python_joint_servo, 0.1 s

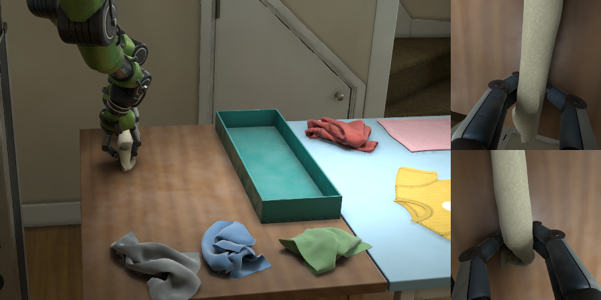R joints -69 12 47 31 -60 50, 220 202 26, 28 23 -93, 96 -7 27, 12, tips 0 -33 145, 12 -1 147, -12 -5 144. L joints 49 -14 76 -12 -86 -56, 228 344 25, 27 -26 -93, -95 6 -29, 0, tips 0 21 143, 12 5 145, -12 7 142. Torso joints 835. Base. Camera 127 -1543 788, 18 90 -39, 98 -18 4
right.servo_j([-1.197, 0.215, 0.828, 0.548, -1.049, 0.869])
right.gripper.move(0.012)
right.move_thumb(0.000, -0.033, 0.145)
right.move_index(0.012, -0.001, 0.147)
right.move_middle(-0.012, -0.005, 0.144)
left.servo_j([0.849, -0.237, 1.329, -0.201, -1.503, -0.975])
left.gripper.move(0.000)
left.move_thumb(0.000, 0.021, 0.143)
left.move_index(0.012, 0.005, 0.145)
left.move_middle(-0.012, 0.007, 0.142)
torso.move(0.835)
base.move(0.000, 0.000, 0.000)

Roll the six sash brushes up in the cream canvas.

right.servo_j([-1.200, 0.216, 0.822, 0.550, -1.045, 0.869])
right.gripper.move(0.009)
right.move_thumb(0.000, -0.030, 0.145)
right.move_index(0.012, -0.004, 0.145)
right.move_middle(-0.012, -0.004, 0.145)
left.servo_j([0.849, -0.237, 1.329, -0.203, -1.505, -0.975])
left.move_thumb(0.000, 0.018, 0.142)
left.move_index(0.012, 0.008, 0.142)
left.move_middle(-0.012, 0.009, 0.143)
